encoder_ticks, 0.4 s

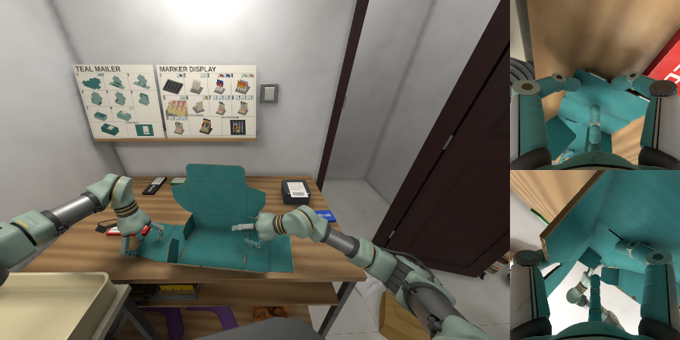R joints 41 40 -49 112 -136 56 61, 545 -66 49, 49 69 -53, -87 46 -19, 69, tips 0 -43 145, 37 21 146, -37 22 146. L joints 81 38 -86 69 -123 108 34, 573 282 20, -11 -8 -99, 78 61 -14, 49, tips 0 34 134, 27 -16 133, -28 -16 133. Torso joints 279. Base. Head -12 30. Camera 112 -17 559, 84 -18 -51, -21 -98 0
2512,2504,1494,3325,497,2691,2741,69,0,-43,145,37,21,146,-37,22,146,2973,2479,1064,2833,648,3274,2437,49,0,34,134,27,-16,133,-28,-16,133,279,0,0,2048,1911,2392

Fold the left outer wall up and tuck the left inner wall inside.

2490,2502,1494,3316,496,2667,2734,87,0,-39,144,67,29,143,-37,22,146,3037,2460,1052,2824,681,3355,2407,47,0,31,132,28,-16,133,-28,-16,133,279,0,0,2048,1911,2392
